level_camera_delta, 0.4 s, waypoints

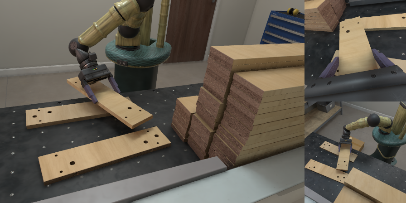R -127 471 812, 58 62 -53, -68 1 -73, 99. Camera 1402, 5 51 86, 99 -10 0

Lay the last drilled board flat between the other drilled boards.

R484499462500557501490
